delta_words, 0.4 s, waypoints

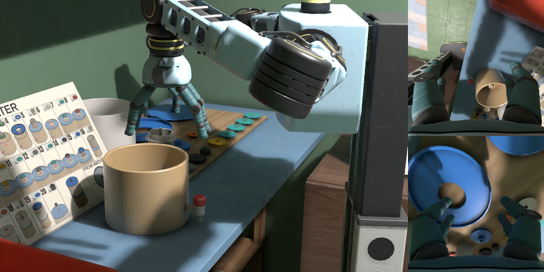R -135 555 1953, 1 100 -1, 96 0 27, 83, tips 18 -50 131, 19 49 131, -19 50 131, -19 -50 131. L -63 343 1092, 0 100 0, -99 0 13, 112, tips 18 66 131, 19 -66 131, -19 -66 131, -19 66 131. Base. Camera 640, 0 31 95, 100 -1 0

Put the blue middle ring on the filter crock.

R down 62 away 2 tipaway 0 open 1t500500500i500500500m500500500r500500500 L right 0i500500500m500500500r500500500 B500500500
